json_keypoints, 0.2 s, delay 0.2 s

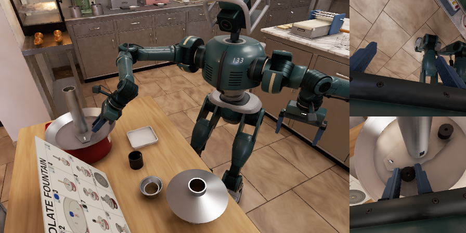R 623 -303 140, 50 -50 -71, -70 -71 0, 26. L 279 359 151, 0 0 -100, 0 -100 0, 110. Base. Camera 1003 349 668, -66 -47 -58, -56 83 -2
{"right": {"points": [563.1, -243.7, 225.4, 639.4, -286.9, 140.3, 606.8, -319.9, 140.5]}, "left": {"points": [278.2, 358.8, 270.8, 278.8, 293.6, 150.9, 278.7, 423.6, 150.7]}, "base": [0.0, 0.0, 0.000]}

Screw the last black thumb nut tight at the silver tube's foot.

{"right": {"points": [615.3, -246.4, 237.1, 690.9, -290.6, 152.2, 660.3, -321.7, 152.3]}, "left": {"points": [278.6, 359.1, 270.7, 279.1, 293.8, 150.8, 279.0, 423.8, 150.5]}, "base": [0.1, -0.1, 0.000]}
